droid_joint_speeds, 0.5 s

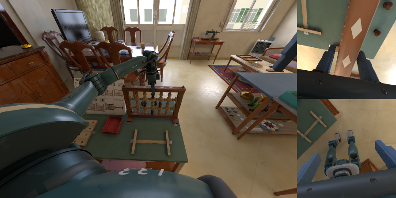R joints 152 27 -121 89 -38 97 -131, 393 -138 590, 0 0 -100, 0 -100 0, 110. L joints 73 41 -61 71 -103 96 -36, 575 290 288, 6 -11 -99, 88 48 0, 44. Torso joints 485. Base. Head 31 41. Camera 102 44 662, 65 39 -65, 52 -86 0

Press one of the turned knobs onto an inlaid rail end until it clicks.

[0.00, 0.00, 0.00, 0.00, 0.00, 0.00, 0.00, 0.00, 0.15, -0.02, 0.03, 0.01, 0.05, 0.17, 0.04, 0.60, 0.000, 0.000, 0.000, 0.000, 0.00, 0.00]
